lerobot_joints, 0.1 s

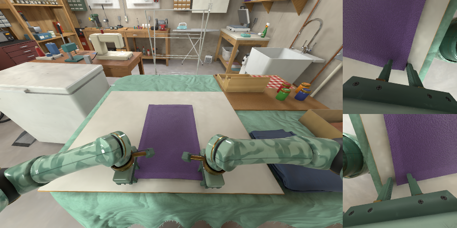R joints 78 41 -90 132 94 -103 32, 359 -119 817, 7 8 -99, 100 2 7, 38. L joints 57 41 -66 131 100 -124 33, 370 141 817, 7 -6 -100, -100 -1 -7, 38. Torso joints 258. Base. Head 0 42. Camera 184 0 1299, 74 0 -67, 0 -100 0
{"right_j1.pos": 77.7, "right_j2.pos": 41.0, "right_j3.pos": -90.4, "right_j4.pos": 132.1, "right_j5.pos": 94.5, "right_j6.pos": -103.5, "right_j7.pos": 32.2, "right_grip.pos": 35, "left_j1.pos": 56.7, "left_j2.pos": 41.2, "left_j3.pos": -66.3, "left_j4.pos": 131.2, "left_j5.pos": 100.2, "left_j6.pos": -124.4, "left_j7.pos": 32.7, "left_grip.pos": 35, "t1.pos": 257.8, "forward.pos": 0.0, "left.pos": 0.0, "turn_left.pos": 0.0, "pan.pos": -0.1, "tilt.pos": 41.9}

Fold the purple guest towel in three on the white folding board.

{"right_j1.pos": 77.6, "right_j2.pos": 41.0, "right_j3.pos": -90.3, "right_j4.pos": 131.8, "right_j5.pos": 94.3, "right_j6.pos": -103.3, "right_j7.pos": 31.9, "right_grip.pos": 30, "left_j1.pos": 56.7, "left_j2.pos": 41.1, "left_j3.pos": -66.3, "left_j4.pos": 131.0, "left_j5.pos": 100.2, "left_j6.pos": -124.3, "left_j7.pos": 32.5, "left_grip.pos": 29, "t1.pos": 257.6, "forward.pos": 0.0, "left.pos": 0.0, "turn_left.pos": 0.0, "pan.pos": -0.1, "tilt.pos": 41.9}
